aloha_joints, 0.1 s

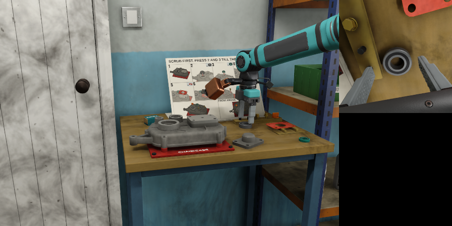R joints 7 6 100 0 72 -76, 712 -85 39, 2 0 -100, -93 37 -2, 73. Camera -40 819 360, 79 -56 -25, -58 -81 -2
[0.129, 0.111, 1.745, 0.000, 1.262, -1.319, 0.67]

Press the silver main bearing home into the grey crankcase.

[0.127, 0.122, 1.768, 0.003, 1.245, -1.303, 0.66]
